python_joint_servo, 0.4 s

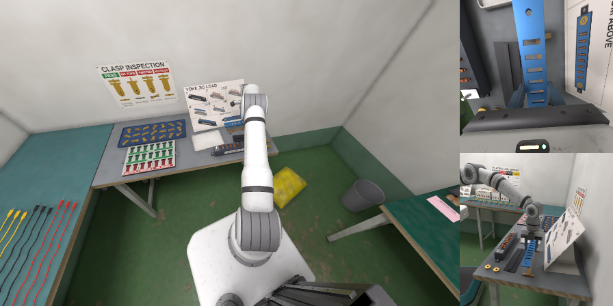R joints 28 67 48 0 65 74, 708 -344 86, 0 0 -100, 98 -22 0, 44. Torso joints 540. Camera -6 116 766, 57 -28 -77, -44 -90 0
arm.servo_j([0.488, 1.166, 0.844, 0.003, 1.133, 1.299])
arm.gripper.move(0.044)
torso.move(0.540)

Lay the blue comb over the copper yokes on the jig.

arm.servo_j([0.446, 0.875, 1.413, 0.003, 0.856, 1.349])
arm.gripper.move(0.038)
